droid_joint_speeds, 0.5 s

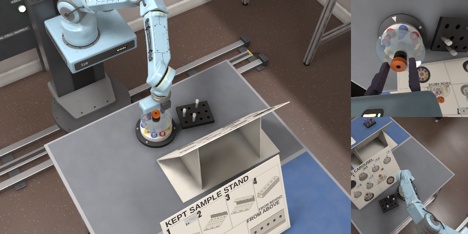R joints -33 54 -54 78 21 83 -48, 660 57 116, 0 0 -100, 0 100 0, 44. Torso joints 484. Camera 1476 -425 1445, -47 32 -82, 52 85 3

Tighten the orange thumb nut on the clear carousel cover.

[0.25, -0.29, 0.57, 0.17, -0.39, -0.36, -1.76, 0.39, -0.002]
